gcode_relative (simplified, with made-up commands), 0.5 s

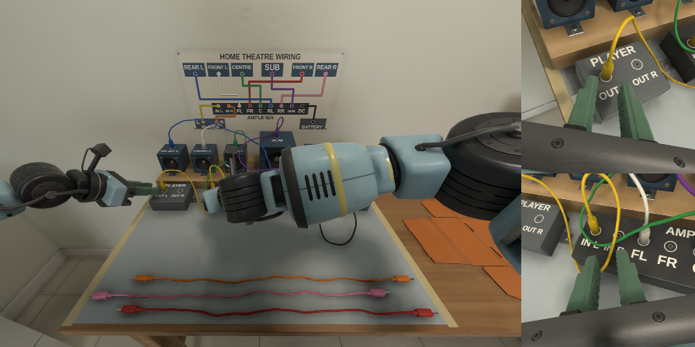R 599 97 90, 71 33 -62, 45 -89 4, 19. L 634 316 74, 66 -43 -62, -57 -82 -3, 23. Base. Head 0 37. Camera 230 0 429, 80 0 -60, 0 -100 0

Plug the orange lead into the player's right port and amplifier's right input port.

T1 G91 G1 X-58.4 Y-83.5 Z18.6 A-14.5 B11.0 C8.8 S22.8
T2 G91 G1 X-59.4 Y15.6 Z27.9 A15.6 B9.6 C-7.7 S22.8
